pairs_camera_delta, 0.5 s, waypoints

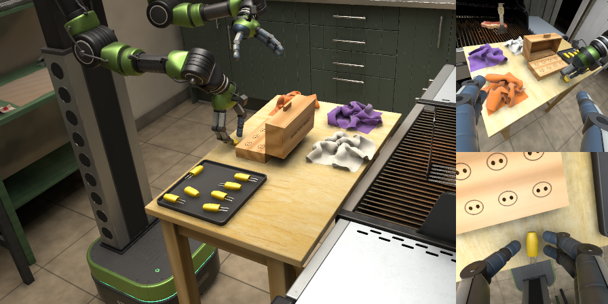R 15 -47 1371, 19 90 39, -67 41 -62, 31, tips 0 -25 146, 12 23 146, -12 23 146. L 94 -310 1508, 31 83 -47, -93 17 -32, 126, tips 0 75 145, 12 -74 147, -12 -74 147. Base. Camera 687, -11 -85 -51

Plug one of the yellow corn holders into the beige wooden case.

R: position x=+1 y=+0 z=-2 rotation rx=+10.4 ry=-1.9 rz=+7.5 grip=-1 thumb thumb_x=+0 thumb_y=-1 thumb_z=+0 index index_x=+0 index_y=+0 index_z=+0 middle middle_x=+0 middle_y=+0 middle_z=+0 | L: position x=+0 y=+0 z=+0 | base forward=+0 left=+0 turn_left=+0.0
